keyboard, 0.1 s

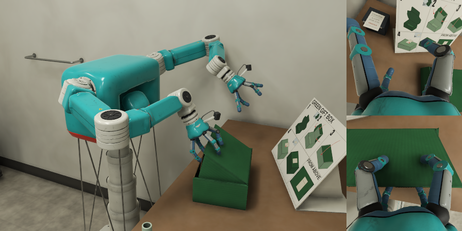R 130 520 1003, 52 85 -13, -76 39 -51, 86, tips 0 -50 123, 50 0 123, 0 50 123, -50 0 123. L 341 427 1305, 72 62 -31, 31 -69 -65, 83, tips 0 52 123, 94 0 110, 0 -45 123, -95 0 110. Base. Camera 1524, 0 36 93, 100 0 0

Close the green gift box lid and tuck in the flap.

R> a5 f6 w1 j1 x15 L> d20 f9 w7 k2 j1 x17 thumb 0 -3 0 middle 0 3 0
